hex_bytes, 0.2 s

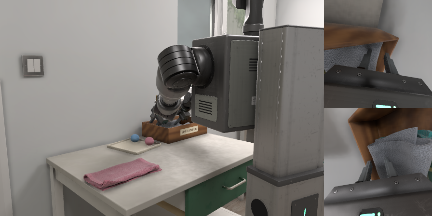R 74 341 1680, -48 72 51, 49 70 -52, 36. L -52 341 1563, -42 71 57, -49 -70 52, 36. Base. Camera 410, 0 15 99, 100 0 0

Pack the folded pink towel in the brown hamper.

8017F58108157FE800AD480480980B7E7804805ACA800800800
